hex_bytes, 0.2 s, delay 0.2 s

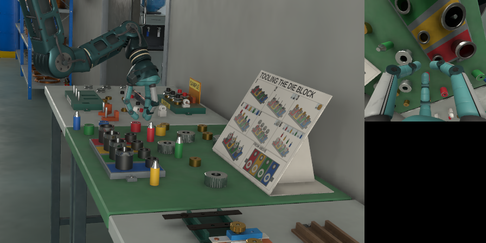R -93 389 1708, 3 100 -1, -70 3 71, 22, tips 0 -19 153, 18 10 153, -16 9 153. Base. Camera 1296, 1 23 97, 100 -6 0

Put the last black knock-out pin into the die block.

6079648357F57E3788D89800800800800800800800800800800800800
